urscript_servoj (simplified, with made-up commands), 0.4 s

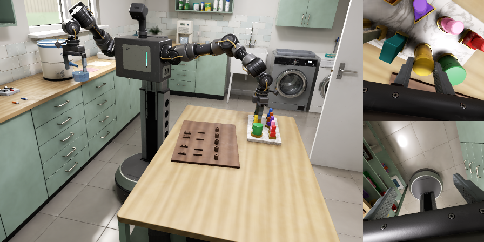R joints 132 -1 -127 67 -75 53 151, 585 -93 324, 0 0 -100, 0 -100 0, 110. L joints -13 109 -35 58 -55 41 2, 234 846 106, 0 0 -100, 91 42 0, 38. Torso joints 728. Base. Camera 1685 992 665, -85 -35 -40, -40 92 3
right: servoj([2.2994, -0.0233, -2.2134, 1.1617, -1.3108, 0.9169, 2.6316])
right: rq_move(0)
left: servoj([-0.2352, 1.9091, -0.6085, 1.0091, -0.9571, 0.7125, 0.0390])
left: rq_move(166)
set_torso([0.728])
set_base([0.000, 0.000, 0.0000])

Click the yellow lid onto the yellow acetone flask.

left: servoj([-0.2327, 1.9081, -0.6109, 1.0092, -0.9579, 0.7128, 0.0378])
left: rq_move(134)
set_base([0.000, 0.000, -0.0002])
